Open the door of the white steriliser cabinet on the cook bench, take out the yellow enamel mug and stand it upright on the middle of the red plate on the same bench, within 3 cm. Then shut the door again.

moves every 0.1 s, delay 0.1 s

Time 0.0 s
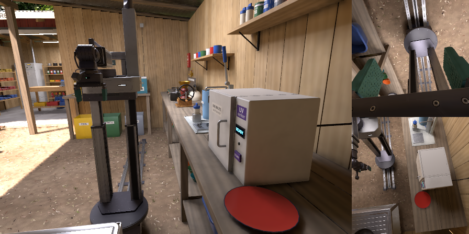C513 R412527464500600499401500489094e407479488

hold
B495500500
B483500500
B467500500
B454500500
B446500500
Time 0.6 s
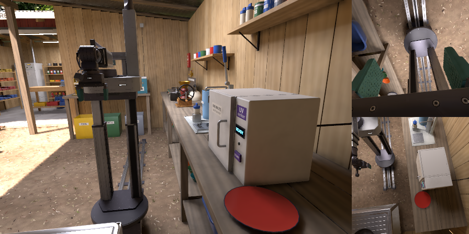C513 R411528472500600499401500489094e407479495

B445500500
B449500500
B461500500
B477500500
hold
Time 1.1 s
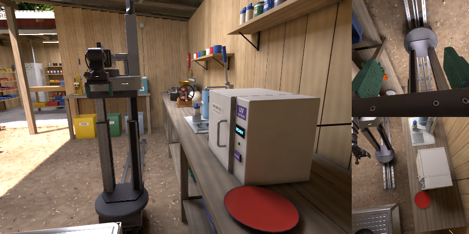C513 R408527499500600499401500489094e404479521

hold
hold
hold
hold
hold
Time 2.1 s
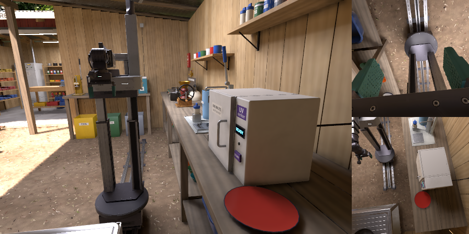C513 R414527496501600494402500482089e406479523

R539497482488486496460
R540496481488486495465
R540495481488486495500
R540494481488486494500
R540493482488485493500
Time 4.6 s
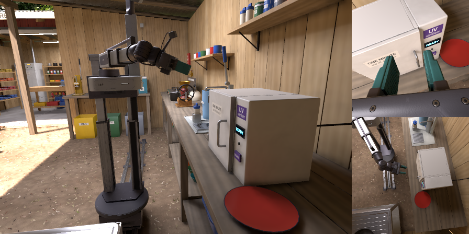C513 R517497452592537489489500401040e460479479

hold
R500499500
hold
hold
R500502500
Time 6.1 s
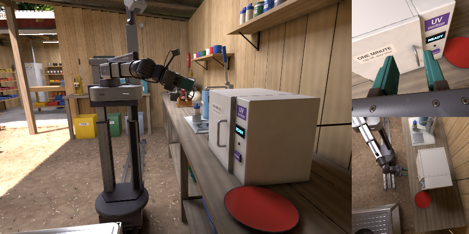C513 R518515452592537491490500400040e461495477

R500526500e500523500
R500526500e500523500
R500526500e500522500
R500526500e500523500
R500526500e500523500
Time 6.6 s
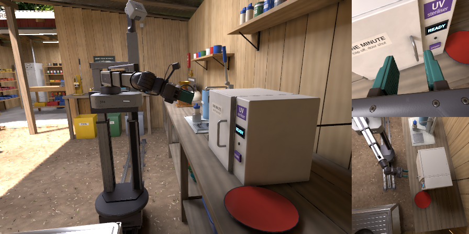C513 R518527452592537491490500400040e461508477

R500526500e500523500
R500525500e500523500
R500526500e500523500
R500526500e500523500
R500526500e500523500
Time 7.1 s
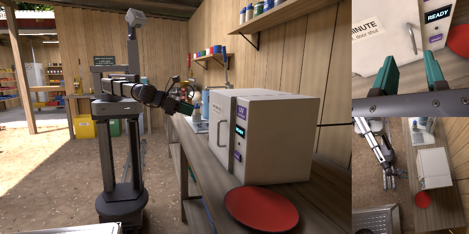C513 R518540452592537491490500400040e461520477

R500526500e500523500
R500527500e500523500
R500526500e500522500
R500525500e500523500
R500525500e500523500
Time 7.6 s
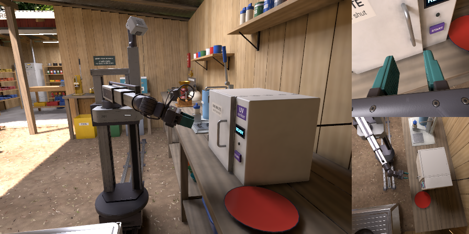C513 R518552452592537491490500400040e461533477

R500522500e499523500
R500517500e499520500
R500512500e499514500
R500506500e500507500
hold
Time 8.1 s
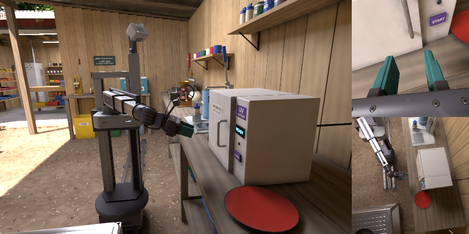C513 R518561452593535491490500400040e461544478

hold
R509502499499500501500
R520504497499500502500
R529506496500501503500
R534507496501501504500
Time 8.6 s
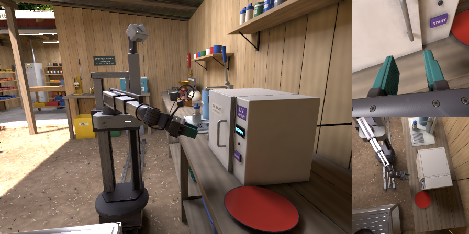C513 R524562451592537491490499400040e465544477

R537506497501500504500
R538505497500500503500
R533504497
R527502497500500501500
R521501498
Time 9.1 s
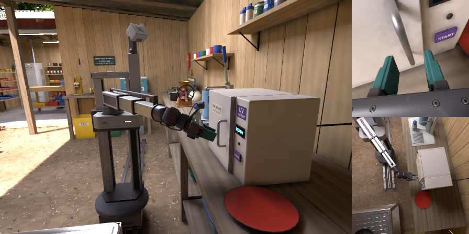C513 R542565449590542491490500401040e482544474

R515500499
R507500499
R502500500
hold
hold
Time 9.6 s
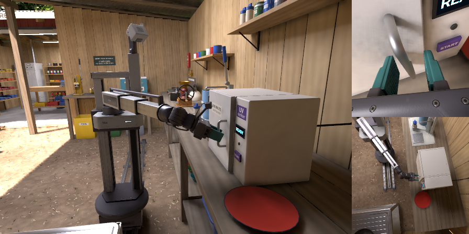C513 R547565448590543491490500401040e489544473

R500500500500500500460
hold
hold
hold
hold
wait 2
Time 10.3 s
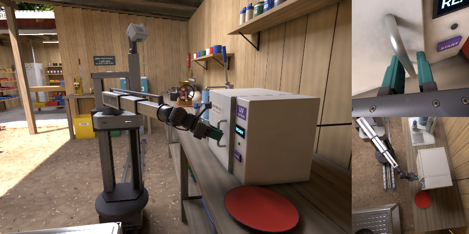C513 R547565448590543491490500401017e489544473

hold
R499500499500501500500
R497500499500502500500
R494500499500504500500
R488500499500506500500
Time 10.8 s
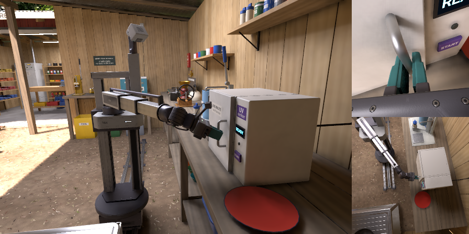C513 R547565449590543490489499401010e488544474

R483500499500508500500
R479500500500509500500
R476500501500511500500
R471500502500513500500
R468500504500515500500
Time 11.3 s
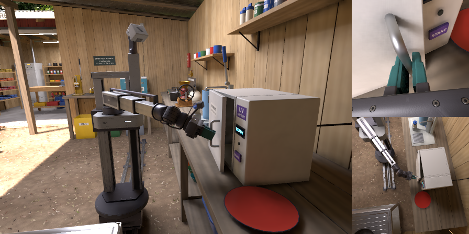C513 R537565449587542474472499404010e479544483

R466501506500517500500
R465501509501518500500
R464501512501519500500
R464501514501519500500
R465502516501518500500
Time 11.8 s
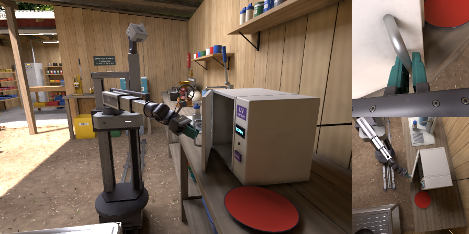C513 R521565453575542450445499417010e469544497

R467502518501518500500
R468502520501518500500
R470502521501518500500
R471502523501518501500
R472502525501518501500
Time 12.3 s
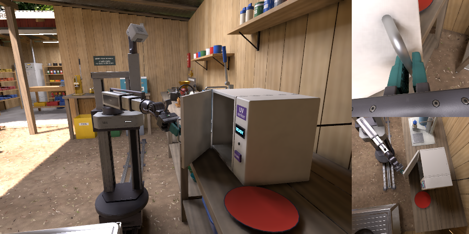C513 R503564464554542427420499440010e461544518

R474502526501518501500
R476502528501518501500
R477502530501519501500
R478502531501519501500
R481502532501519500500
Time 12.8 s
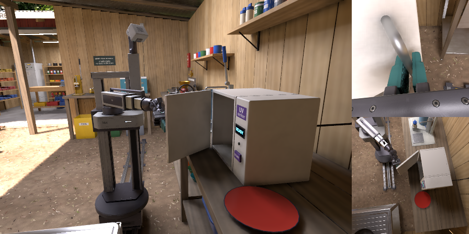C513 R490564478527542413405500470010e459544538

R483502533501518500500
R485502534501518500500
R487502533501517500500
R490502531501516500500
R493502528501514500500
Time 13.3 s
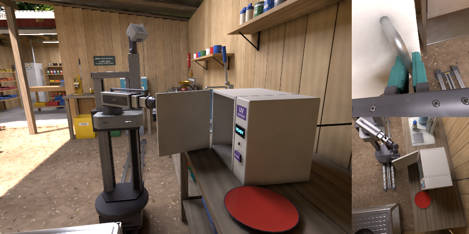C513 R482564496497541409400500503010e463544555

R495502524501512500500
R496502520501510500500
R498502515501508500500
R498502511501506500500
R499502506
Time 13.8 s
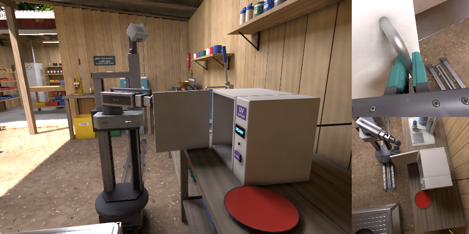C513 R479564508478542412403500524010e468544564

hold
R500502501
hold
R500502501501501500519
hold
hold
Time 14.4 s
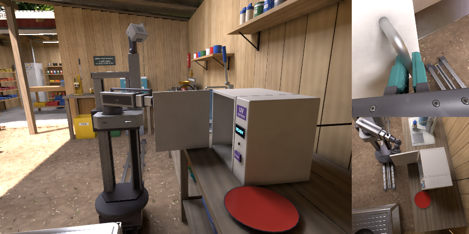C513 R479565509476542412403500526014e469544564

hold
hold
hold
R500500501
R502500507
R504500515
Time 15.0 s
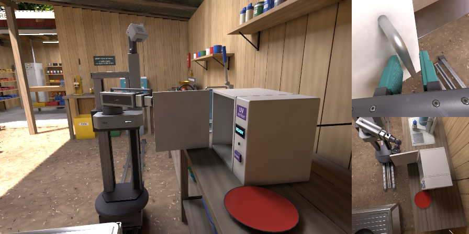C513 R479565510476542413403500526029e469544565

R503500523
R497500528500502500500
R481498524499506500500
R464497515498509501500
R455497496498508501500
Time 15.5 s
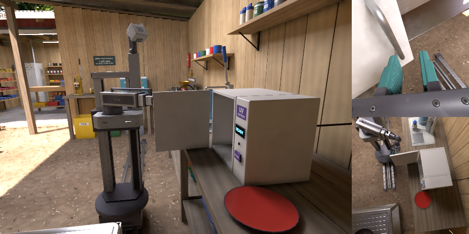C513 R475564521472541413405500531029e468544573

R455496480498506501500
R461497466498502501500
R468497457498497501500
R476497452498492500500
R481497450498489500500
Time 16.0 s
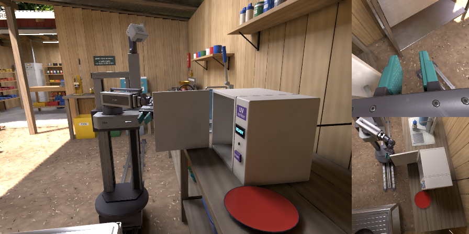C513 R454563504470538412405500532029e449544562

R487497452498485501500
R493497457498482501500
R498497465498481500500
R500497472498481500500
R502497477498481500500
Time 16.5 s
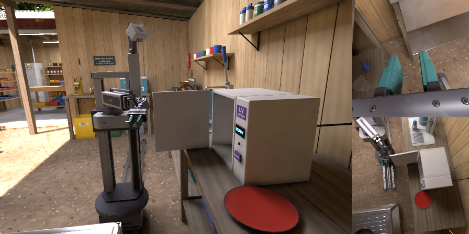C513 R450561485494535407400499507029e438544551

R503498481499481499500
R503498484499480499500
R503497487498480500500
R502497490498480500500
R501498493499481499500
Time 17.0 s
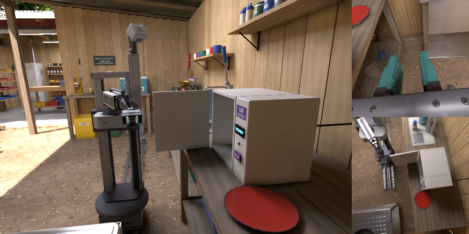C513 R451560477526533409404499472029e427544543

R499497496499481499500
R498497498498481499500
R497496502498481499500
R496496505498481498500
R496496508498481498500
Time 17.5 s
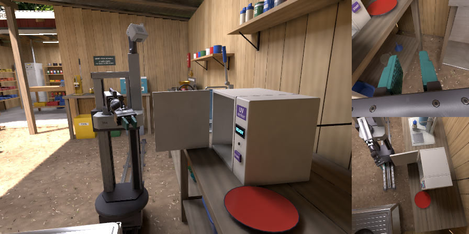C513 R449559476557531424420500440029e413544536

R495496509498481498500
R495496512498481498500
R494496514498482498500
R494497515499484499500
R494498514499485499500
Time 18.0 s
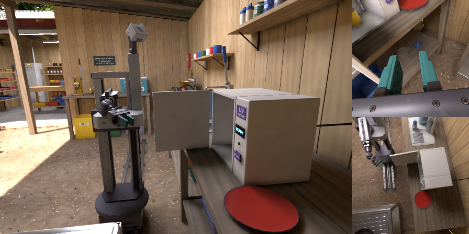C513 R446557482579527445443500418029e402544533

R494498512499488499500
R495498510500491499500
R497499507500495499500
R499500503500498500500
hold
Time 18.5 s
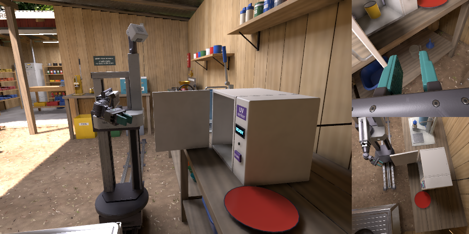C513 R444557487586526456454499411029e398544533

hold
R500500499
hold
hold
R500500499
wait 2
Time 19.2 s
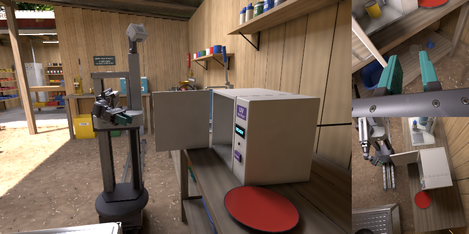C513 R444557487586526456455500411029e398544532

hold
B502500501
B505500505
B511500512
B518500519
B525500526
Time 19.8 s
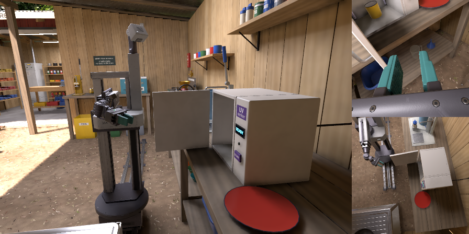C513 R446557485587526457456499410029e400544530

B531499533
B537498539
B543496544
B548494549
B553493554
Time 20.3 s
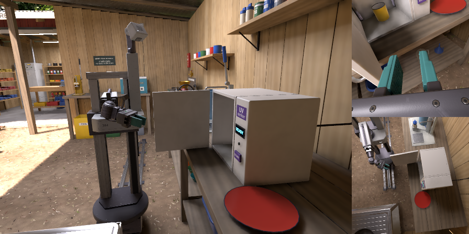C513 R465557477591526469468499405029e413544516

B558490558
B561486561
B565482565
B567478567
B567474568
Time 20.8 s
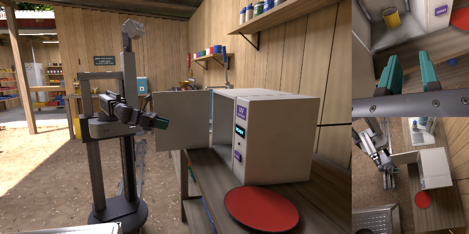C513 R495557466596526490489499401029e436544492

B567471569
B566467570
B564464570
R499499500 B561461569
B556460566
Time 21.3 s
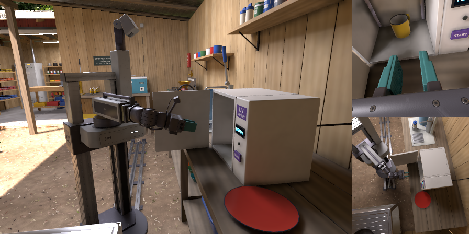C513 R523557457596526514515500401029e460544468

B552459564
B546459560
B541460556
B536463552
B531466547
